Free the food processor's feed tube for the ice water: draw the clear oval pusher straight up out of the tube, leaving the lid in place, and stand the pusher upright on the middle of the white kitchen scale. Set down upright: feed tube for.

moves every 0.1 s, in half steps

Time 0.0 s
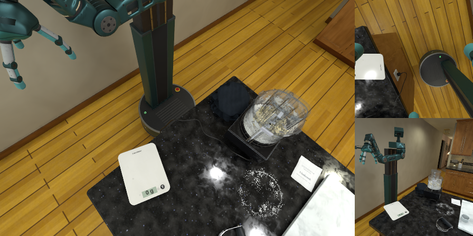C564 R410601338491599494515508599148t500416653i573542653m427542653e444600383

hold
R511500496496496499500t500506500i495497500m505497500
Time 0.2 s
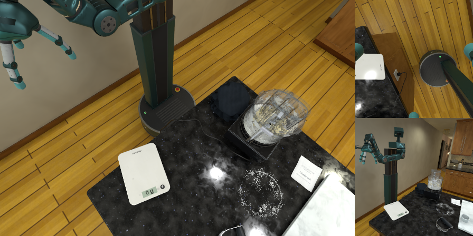C564 R411601338491599493514508599148t500416653i573542653m427542653e444600383

R528500488487488498500t500511500i490494500m510494500
R546502479478480499500t500509503i488493504m512493504
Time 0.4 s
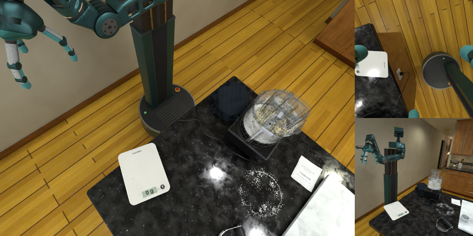C564 R414601336492599486509514599135t500424653i565538653m435538653e445603383

R563502473472474499500t500499500i500500499m500500499
R582502473470468498500t500500499i499500499m501500499
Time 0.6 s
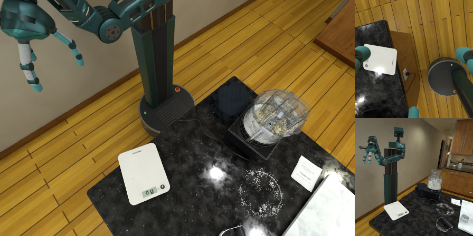C564 R422601333494597475498525597133t500423654i564537654m436537654e446608383

R598500476470464498500t500499498i501501498m499501498
R605500477472462499500t500503499i499499499m501499499
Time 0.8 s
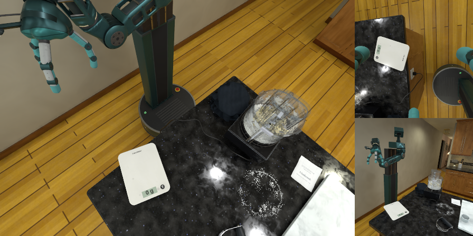C564 R433601330498593463485536592132t500424653i564537653m436537653e448614383

R608500482475462501500t500508502i490494502m510494502
R610498486480462503500t500522502i472484501m527484501
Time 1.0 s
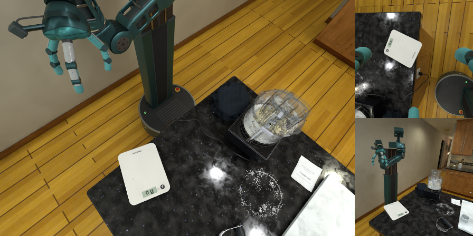C564 R445601328503589455472544585122t500429654i559534654m441534654e451619383

R611496490482462504500t500506501i493496501m507496501
R610494493484464504500t500494498i509505498m491505498
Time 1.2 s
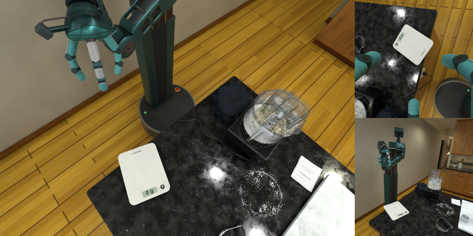C564 R457600327507586450459548578099t500438654i548528655m452528655e455622381

R611496494485464505500
R609496497486464507500
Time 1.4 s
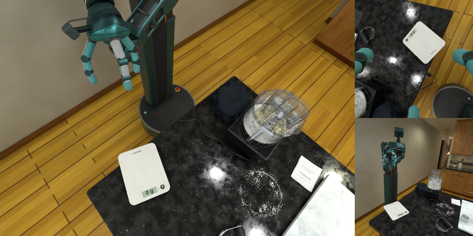C564 R469599326512584447448551569125t500428653i561535653m439535653e459625378

R609494497487466507500
R608492500489466506500
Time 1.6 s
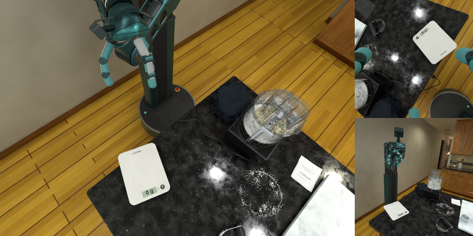C564 R481599326516582444439552559128t500427652i563536653m437536652e464626376

R609494501489466506500
R609494501489468506500
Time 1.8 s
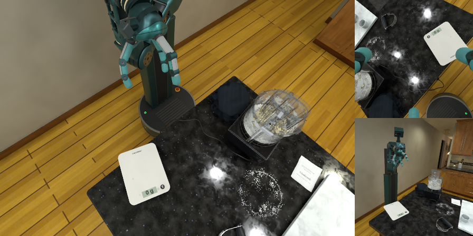C564 R493598326521580443430553549129t500427652i563536652m437536652e470627372

R609494501489468506500
R610494503489466506500
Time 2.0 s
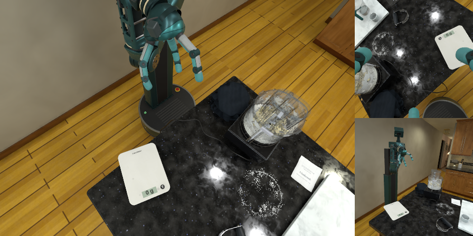C564 R506597326526578443424553538129t500427652i563536652m437536652e477627369

R610494503488468508500
R608492504488468508500
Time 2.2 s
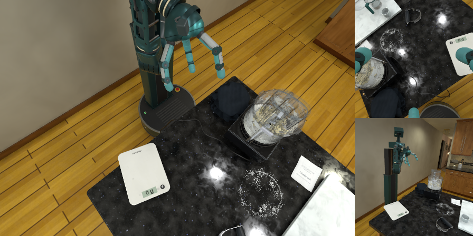C564 R518597326530576443418551526129t500427652i563536652m437536652e485628366

R608492506490468508500
R608494506490468508500
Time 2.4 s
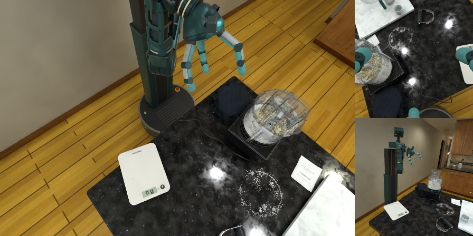C564 R530596327534575444414549513129t500427652i563536652m437536652e493627364

R608494506490468508500
R608494506490468508500
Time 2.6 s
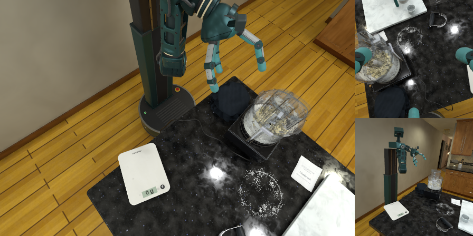C564 R542595328539575446411547501129t500427652i563536652m437536652e502626363

R606496507489466510500
R605496507490468512500
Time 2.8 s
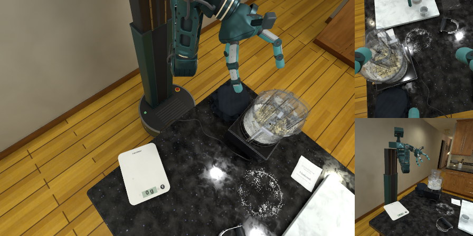C564 R554595329542574448410542488129t500427652i563536652m437536652e511626362

R605496507490468512500
R594498507490470512500
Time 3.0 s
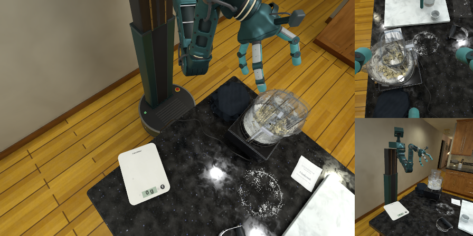C564 R565594329544574450410537475129t500427652i563536652m437536652e520624362

R577500507491476512500
R559500504494482508500
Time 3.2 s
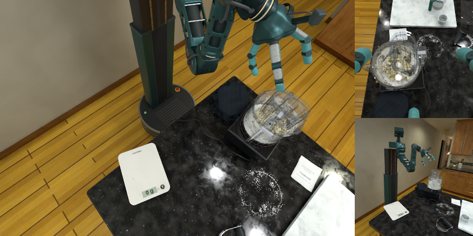C564 R573595330545575452411532467129t500427652i563536652m437536652e527622363

R542500504496486506500
R522500503498492505500
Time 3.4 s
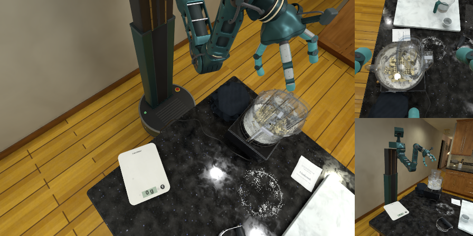C564 R577595331546576453412530463129t500427652i563536652m437536652e531621364

R507500502
hold
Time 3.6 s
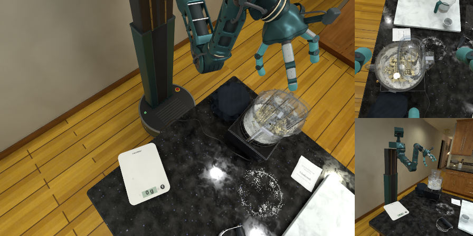C564 R578595331545576453412529462129t500427652i563536652m437536652e532621364

R500500500499500498500
hold
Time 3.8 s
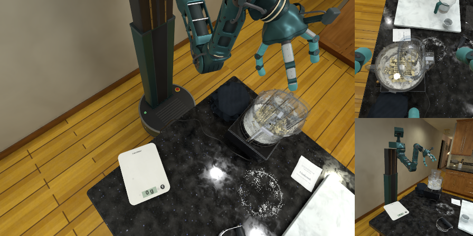C564 R578595331546575453412529462129t500427652i563536652m437536652e532621364

hold
R503510497
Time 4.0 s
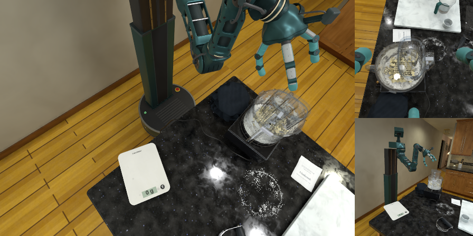C564 R578595330546575453412529462129t500427652i563536652m437536652e532621364

R508524493
R513538489
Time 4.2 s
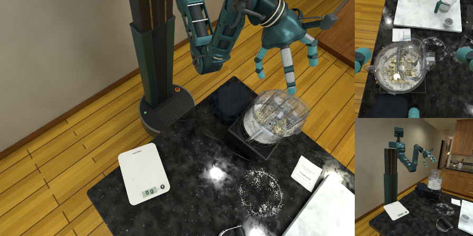C564 R579598329546575453412529462129t500427652i563536652m437536652e532623365

R516546486
R518552485
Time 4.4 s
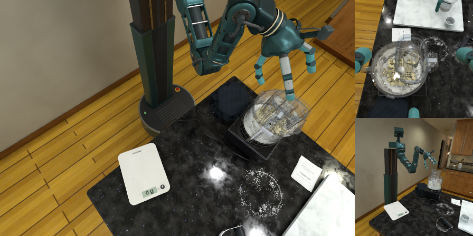C564 R581604328546575453412529462129t500427652i563536652m437536652e532627367

R520558484498498501500
R519556482
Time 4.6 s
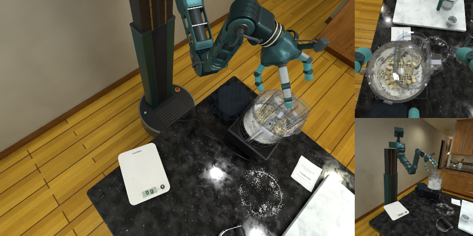C564 R583610326546575453412529461129t500427652i563536652m437536652e533632369

R518550485
R515542488
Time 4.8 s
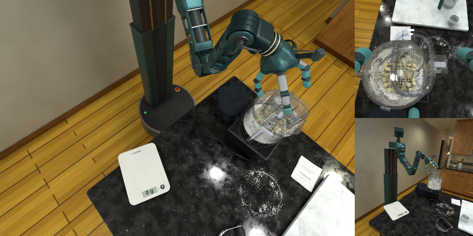C564 R585615324546575453412529461129t500427652i563536652m437536652e533635372

R512532492
R508524493
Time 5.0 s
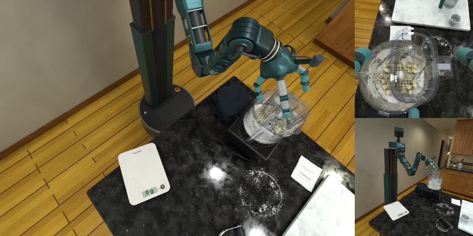C564 R586618323546575453413529461129t500427652i563536652m437536652e533638373

R505516496
R503508497
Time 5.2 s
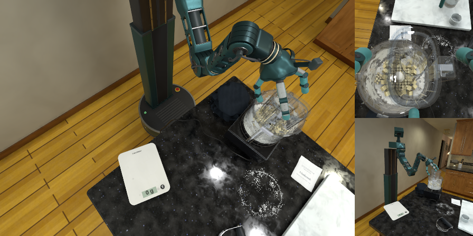C564 R586620323546575453412529461129t500427652i563536652m437536652e533639374

hold
R500500500
hold
Rt500502500i499499500
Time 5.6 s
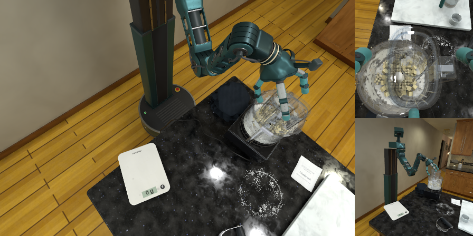C564 R587620323546575453412529461129t500427652i563536652m437536652e533639374

Rt500522502i483490502
Ri480489502
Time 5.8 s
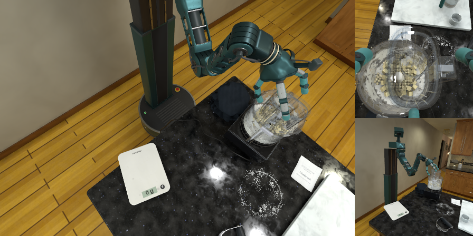C564 R586620323546575453412529461123t500432653i560534653m437536652e533639374

Rt500518500i480489501
Rt500511498i483490499
